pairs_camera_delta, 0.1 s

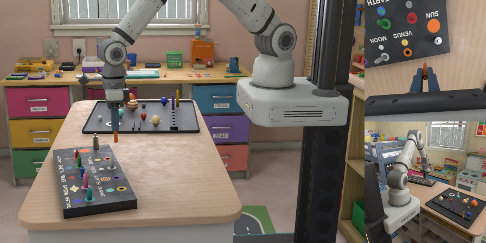R -204 13 1433, 0 95 30, -21 -30 93, 9. Base. Camera 553, 1 -95 -30

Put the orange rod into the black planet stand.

position x=-13 y=+20 z=-35 rotation rx=-0.3 ry=-0.1 rz=+0.1 grip=-9 | base forward=+0 left=+0 turn_left=+0.0
